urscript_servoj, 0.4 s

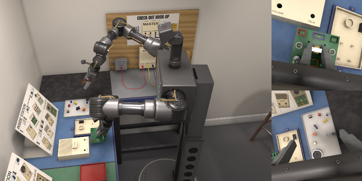R joints 108 38 -111 112 -64 -19 -24, 604 -248 238, 51 5 -86, 8 -100 0, 110. L joints 93 1 -124 109 -65 -36 28, 505 61 67, 49 -1 -87, 14 -99 9, 23. Torso joints 829. Base. Camera 276 1252 1382, -1 -78 -63, -100 1 0
servoj([1.8870, 0.6690, -1.9357, 1.9482, -1.1122, -0.3239, -0.4156]) # right
rq_move(0) # right
servoj([1.6160, 0.0179, -2.1595, 1.9047, -1.1373, -0.6316, 0.4822]) # left
rq_move(202) # left
set_torso([0.829])
set_base([0.000, 0.000, 0.0000])

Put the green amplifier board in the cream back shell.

servoj([1.8861, 0.6687, -1.9361, 1.9506, -1.1123, -0.3265, -0.4133]) # right
servoj([1.6096, -0.2112, -2.1263, 1.5763, -1.1679, -0.4407, 0.3828]) # left
rq_move(255) # left
set_torso([0.830])
set_base([0.000, 0.000, 0.0001])
